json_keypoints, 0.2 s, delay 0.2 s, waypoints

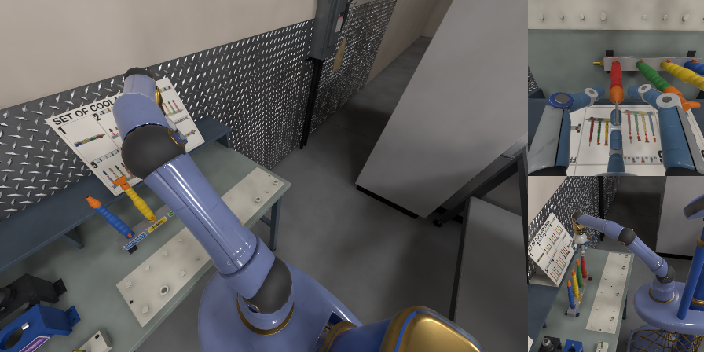R 596 -112 260, 0 1 -100, 49 87 1, 39, tips 0 -27 146, 24 14 147, -23 14 147. Base. Camera -9 90 729, 43 -52 -74, -77 -64 0
{"arm": {"points": [595.7, -112.8, 380.2, 581.8, -137.8, 259.9, 610.7, -86.3, 260.4], "thumb": [0.0, -27.3, 146.4], "index": [24.1, 14.0, 146.8], "middle": [-23.5, 14.0, 146.6]}, "base": [0.0, 0.0, 0.000]}

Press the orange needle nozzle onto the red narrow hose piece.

{"arm": {"points": [596.2, -112.3, 414.9, 581.8, -137.7, 294.8, 610.9, -86.3, 295.0], "thumb": [0.0, -27.4, 146.3], "index": [24.2, 14.1, 146.8], "middle": [-23.6, 14.1, 146.5]}}
